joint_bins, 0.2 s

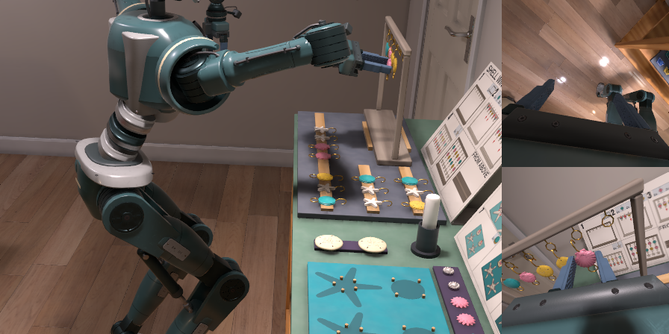R joints 117 41 -117 120 26 -93 -60, 565 -234 254, 89 -40 -19, -44 -87 -22, 37. L joints -4 108 5 111 106 -84 22, 362 431 130, 0 0 -100, 0 -100 0, 110. Torso joints 276. Base. Camera -469 -1621 722, 39 82 -41, 91 -42 2

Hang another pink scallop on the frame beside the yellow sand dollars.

126 128 127 125 123 130 129 72 128 128 128 128 128 128 128 255 128 128 128 128
